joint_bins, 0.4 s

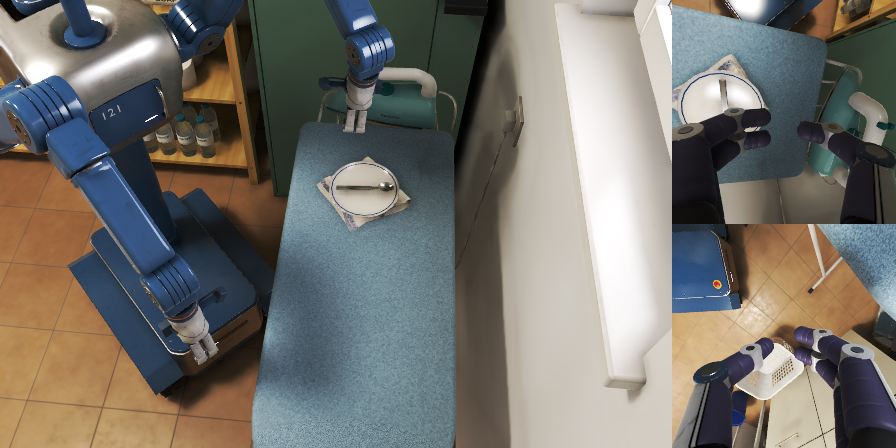R joints 133 -10 80 9 -52 2, 615 -154 933, 0 0 -100, 100 0 0, 20, tips 0 -19 145, 12 18 146, -12 18 147. L joints 164 33 105 -37 -75 -31, 430 383 1038, -25 5 -97, -74 64 22, 24, tips 0 21 129, 12 -20 131, -12 -20 130. Torso joints 687. Camera 1171 -270 2063, -44 36 -82, 64 77 0

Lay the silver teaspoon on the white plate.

128 128 128 128 128 128 42 128 128 128 128 128 128 128 128 128 136 131 129 126 114 129 48 128 128 128 128 128 128 128 128 128 128
